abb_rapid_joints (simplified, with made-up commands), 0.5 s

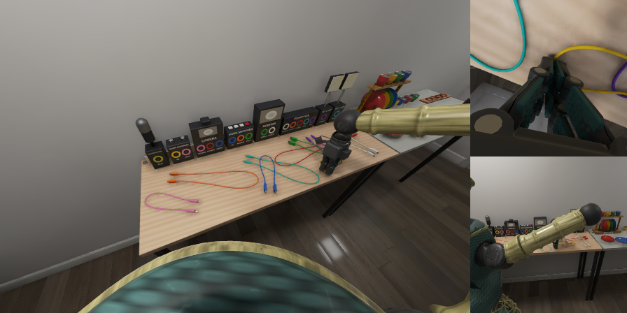R joints 137 55 29 118 -74 -68 10, 610 -366 869, -9 -6 -99, 59 -81 -1, 3. Torso joints 560. Base. Head 5 46. Camera 131 5 1410, 70 6 -72, 8 -100 0
MoveAbsJ [136.9,55.0,29.5,118.4,-73.7,-68.3,9.5], v10, fine, tool0;
g_MoveTo 3.0;
Set_torso [559.7];
Set_base [0.0,0.0,0.0];
Set_head [4.5,45.7];

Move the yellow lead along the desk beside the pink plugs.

MoveAbsJ [141.4,54.2,31.9,122.2,-69.9,-71.8,12.9], v150, fine, tool0;
g_MoveTo 0.0;
